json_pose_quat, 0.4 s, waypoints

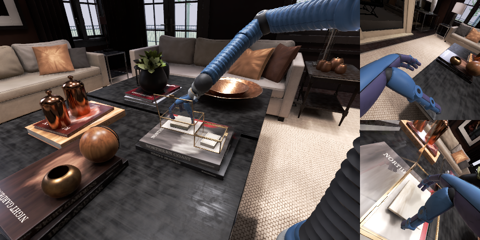R 555 -675 551, 0 0 -100, 74 -67 0, 101, tips 15 -19 141, 24 98 142, 6 97 141, -9 35 58. L 715 67 748, 12 -80 -58, -96 -25 14, 116, tips 15 27 139, 23 -111 142, 6 -111 142, -11 -111 137. Camera 804 132 1020, -24 -84 -48, -96 28 0
{"right": {"position": [0.555, -0.675, 0.551], "rotation": [0.000, -0.913, -0.408, 0.001], "gripper": 0.101, "thumb": [0.015, -0.019, 0.141], "index": [0.024, 0.098, 0.142], "middle": [0.006, 0.097, 0.141], "ring": [-0.009, 0.035, 0.058]}, "left": {"position": [0.715, 0.067, 0.748], "rotation": [0.326, 0.721, -0.520, 0.321], "gripper": 0.116, "thumb": [0.015, 0.027, 0.139], "index": [0.023, -0.111, 0.142], "middle": [0.006, -0.111, 0.142], "ring": [-0.011, -0.111, 0.137]}}

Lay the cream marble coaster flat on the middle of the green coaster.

{"right": {"position": [0.555, -0.675, 0.555], "rotation": [0.004, -0.915, -0.404, -0.002], "gripper": 0.111, "thumb": [0.015, -0.022, 0.141], "index": [0.024, 0.104, 0.142], "middle": [0.006, 0.105, 0.142], "ring": [-0.009, 0.032, 0.070]}, "left": {"rotation": [0.327, 0.721, -0.520, 0.321]}}
